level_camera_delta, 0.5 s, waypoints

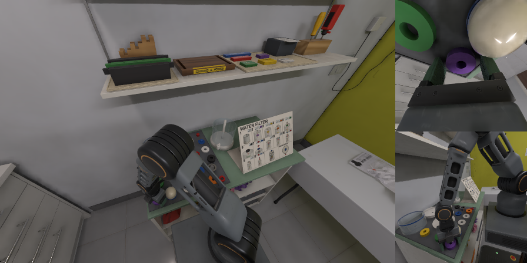R -210 722 266, -1 100 -1, 88 0 -48, 73. Base. Camera 744, 0 68 73, 100 0 0

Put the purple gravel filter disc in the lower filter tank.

R500500500501500499472 B500500500
